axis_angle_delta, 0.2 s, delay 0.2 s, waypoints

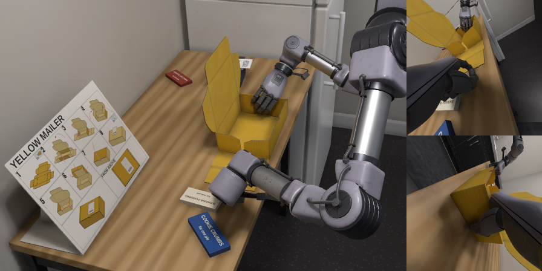R 508 -107 872, 49 22 -85, -35 94 4, 4, tips 15 45 123, 22 65 123, 5 63 126, -12 64 121, -32 64 109. L 338 343 850, 7 -11 -99, -53 84 -13, 0, tips 33 -78 94, 26 -108 121, 5 -40 64, -11 -37 59, -27 -36 54. Base. Camera -236 1206 1809, 50 -65 -57, -82 -57 -7

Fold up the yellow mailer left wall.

right position: -0.3 0.3 -0.9; rotation: 0.22 -0.98 0.00 1.4; gripper: 0.0; thumb: 0.5 2.9 -1.6; index: 0.0 -0.4 -0.1; middle: 0.0 -1.4 -0.6; ring: 0.0 -0.2 0.0; little: 0.0 -0.1 0.0
left position: 0.1 -0.9 0.1; rotation: 0.52 0.32 -0.79 0.4; thumb: 0.0 0.1 0.1; index: 0.0 -0.2 0.0; middle: 0.0 0.1 0.1; ring: 0.0 0.0 0.0; little: 0.0 0.0 0.0
base: 0.0 0.0 0.0
